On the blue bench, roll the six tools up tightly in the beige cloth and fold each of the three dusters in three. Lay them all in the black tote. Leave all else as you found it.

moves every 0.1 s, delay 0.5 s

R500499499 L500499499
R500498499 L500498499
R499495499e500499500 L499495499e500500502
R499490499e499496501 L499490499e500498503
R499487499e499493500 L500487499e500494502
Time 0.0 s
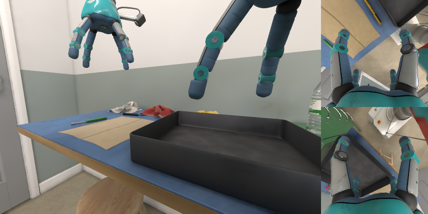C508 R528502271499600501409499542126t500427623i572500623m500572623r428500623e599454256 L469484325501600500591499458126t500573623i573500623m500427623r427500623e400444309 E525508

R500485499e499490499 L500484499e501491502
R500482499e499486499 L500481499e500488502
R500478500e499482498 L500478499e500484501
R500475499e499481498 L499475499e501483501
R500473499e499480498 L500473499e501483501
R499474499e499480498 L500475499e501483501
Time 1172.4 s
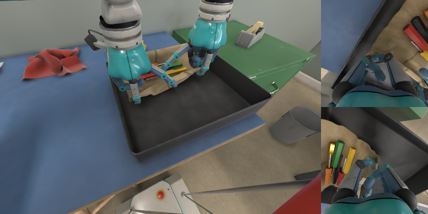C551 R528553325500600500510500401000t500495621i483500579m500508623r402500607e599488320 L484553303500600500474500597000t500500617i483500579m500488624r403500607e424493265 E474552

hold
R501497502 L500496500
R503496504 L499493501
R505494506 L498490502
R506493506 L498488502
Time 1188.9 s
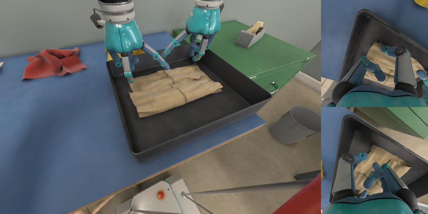C551 R529551339500600500511500401018t500472623i483500579m500502620r402500607e597486321 L480551320500600500489500599038t500528623i483500579m500476622r403500607e431489268 E474552

Rm500504500
hold
Rm500504500
hold
Rm500504500
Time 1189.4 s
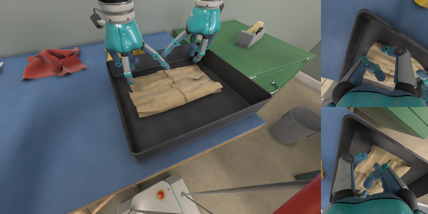C551 R529551339500600500511500401023t500471623i483500579m500507621r402500607e597486321 L480551320500600500489500599042t500528623i483500579m500472623r403500607e431489268 E474552

Rm500504500
Rm500504501
Rm500505501
Rm500505501 L500499499
R501501500m500505501 L501501500
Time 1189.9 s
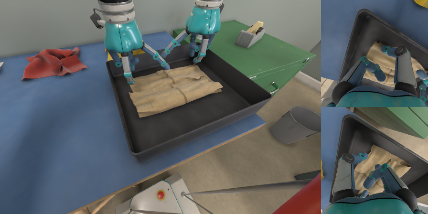C551 R529551339500600500511500401027t500471623i483500579m500511621r402500607e597486321 L480551320500600500489500599043t500528623i483500579m500472623r403500607e431489268 E474552

R501505501m500505501 L501505501
R501510501m500505501 L502508501
R501512501m500505501 L502510501
R501512500m500505501 L502511501
R500511499m500505501 L501510500
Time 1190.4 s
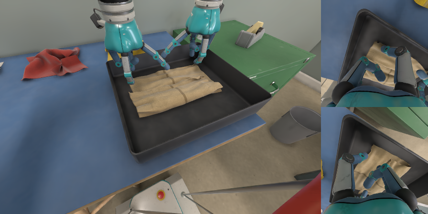C551 R529551339500600500511500401033t500471623i483500579m500518622r402500607e597486321 L480551320500600500489500599043t500528623i483500579m500472623r403500607e432489268 E474552

R500508499m500504500 L501508499
R501505500501501500500m500503500 L500505499
hold
R500499499500500500500 L500499500
hold
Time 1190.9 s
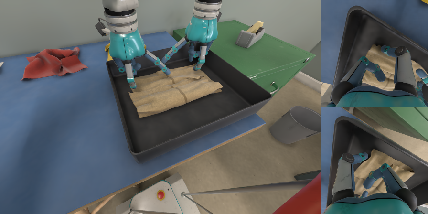C551 R529558339500600500511500401041t500471623i483500579m500525623r402500607e597489321 L481557321500600500489500599043t500528623i483500579m500472623r403500607e435491267 E474552

hold
Rt500506501m500497501
hold
Rt500506501m500497501
Rt500506501m500496501
Rt500506501
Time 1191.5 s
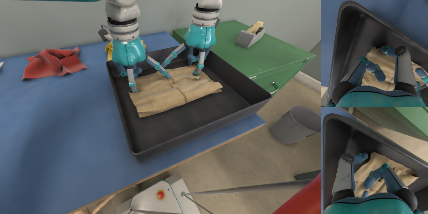C551 R529560339500600500511500401043t500471623i483500579m500528623r402500607e596490320 L481559321500600500489500599043t500528623i483500579m500472623r403500607e435492267 E474552

Rt500506501
Rt500508499m500496501
Rt500509497m500496500
Rt500510497m500495500
Rt500510496m500494499
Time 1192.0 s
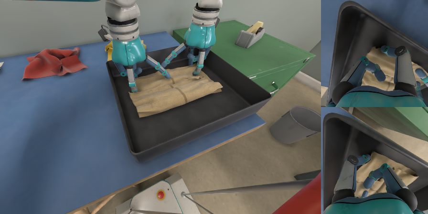C551 R529560339500600500511500401031t500481625i483500579m500526625r402500607e596490321 L481559321500600500489500599043t500528623i483500579m500472623r403500607e435492267 E474552

hold
Rm500494499
Rm500494499
Rt500502499
Rt500503498m500493499 Lt500493501m500504501
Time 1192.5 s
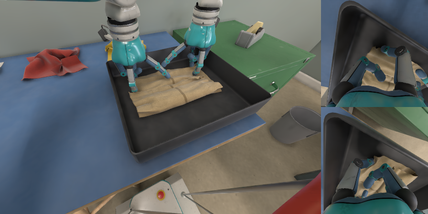C551 R529559339500600500511500401017t500495621i483500579m500525626r402500607e596490321 L481559321500600500489500599043t500528623i483500579m500472623r403500607e435492267 E474552

Lt500494501
Rt500501499 Lt500494501
Rt500500499m500493498 L500500500t500493501m500504501
Rt500500499m500493498 Lt500493501
Rt500501499m500493498 Lt500493500m500504501
Rt500501498m500494498 Lt500490498
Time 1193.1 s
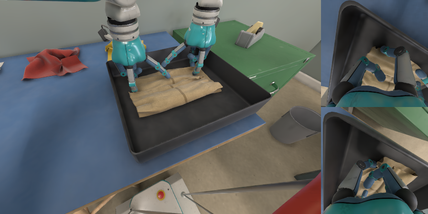C551 R529559339500600500511500401010t500500619i483500579m500523626r402500607e596490321 L481559321500600500489500599037t500524624i483500579m500473624r403500607e435492267 E474552

Rt500501498m500494498 Lt500489497m500504501
Rm500494499 Lt500489496m500505500
Rm500495499
Rm500494498 Lm500506499
Rm500494498
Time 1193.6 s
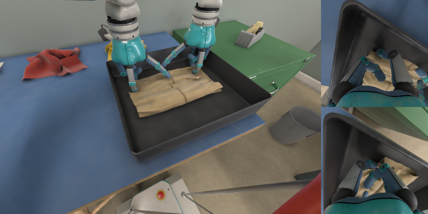C551 R529560339500600500511500401003t500501617i483500579m500517625r402500607e596490321 L481558321500600499489501599026t500514624i483500579m500474625r403500607e435492267 E474552

Rm500494498 Lt500498498
Rt500501500m500494497
Rm500493497 Lt500498498
Lt500498498m500506499
Lt500498498
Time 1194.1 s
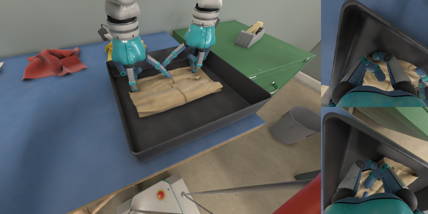C551 R529560339500600500511500401000t500500616i483500579m500512624r402500607e596490321 L481558321500600499489501599014t500502620i483500579m500475626r403500607e435492267 E474552

Lt500498498
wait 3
L500501500
L501500499
Lm500506499
L500499500m500506499
Lm500506499
Lm500506499
Lm500506499
Lm500506498
